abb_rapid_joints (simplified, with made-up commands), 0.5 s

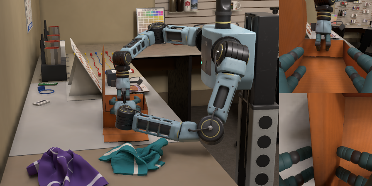R joints 95 47 -109 105 94 -68 -35, 459 -159 22, -1 13 -99, -1 99 13, 29, tips 18 -23 109, 19 22 108, -19 23 109, -19 -22 109. L joints 16 26 -21 93 -65 71 -168, 452 33 96, -1 -100 -2, -100 1 4, 72, tips 19 44 131, 19 -44 131, -19 -43 131, -19 45 131. Torso joints 647. Base. Camera 458 1659 575, -4 -96 -26, -100 4 -2
T_ROB_R: MoveAbsJ [94.9,47.0,-109.0,104.6,94.0,-68.2,-35.0], v10, fine, tool0;
T_ROB_R: g_MoveTo 29.3;
T_ROB_R: Set_thumb [18.5,-23.3,109.4];
T_ROB_R: Set_index [18.6,22.2,108.3];
T_ROB_R: Set_middle [-18.6,22.7,108.9];
T_ROB_R: Set_ring [-18.6,-22.4,108.6];
T_ROB_L: MoveAbsJ [15.6,25.8,-20.9,93.0,-64.8,70.7,-168.3], v10, fine, tool0;
T_ROB_L: g_MoveTo 72.2;
T_ROB_L: Set_thumb [18.6,44.3,130.8];
T_ROB_L: Set_index [18.6,-44.1,131.1];
T_ROB_L: Set_middle [-18.6,-43.4,130.7];
T_ROB_L: Set_ring [-18.6,44.8,131.1];
Set_torso [647.4];
Set_base [0.0,0.0,0.0];

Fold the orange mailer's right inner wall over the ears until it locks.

T_ROB_R: MoveAbsJ [93.6,45.9,-110.2,103.7,91.4,-68.0,-34.2], v40, fine, tool0;
T_ROB_R: g_MoveTo 17.9;
T_ROB_R: Set_thumb [18.5,-17.1,106.3];
T_ROB_R: Set_index [18.6,16.0,105.3];
T_ROB_R: Set_middle [-18.6,16.1,105.9];
T_ROB_R: Set_ring [-18.6,-15.2,105.6];
T_ROB_L: MoveAbsJ [15.7,25.5,-21.1,92.3,-64.5,70.9,-168.2], v10, fine, tool0;
T_ROB_L: g_MoveTo 72.7;
T_ROB_L: Set_thumb [18.6,44.6,130.8];
T_ROB_L: Set_index [18.6,-44.0,130.5];
T_ROB_L: Set_middle [-18.6,-44.3,130.7];
T_ROB_L: Set_ring [-18.6,43.9,131.1];
